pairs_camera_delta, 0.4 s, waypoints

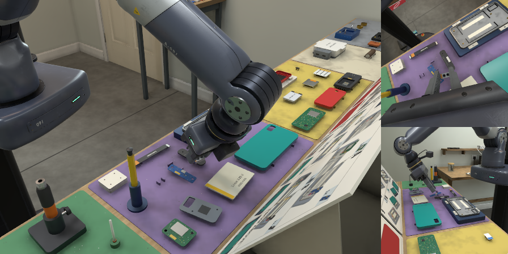R 16 54 646, -31 45 84, 83 -31 47, 23. Base. Camera 449, -1 -83 -55

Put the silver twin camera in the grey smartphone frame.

position x=+56 y=-86 z=+112 rotation rx=+0.3 ry=-7.1 rz=-4.8 grip=-5 | base forward=+0 left=+0 turn_left=+0.0
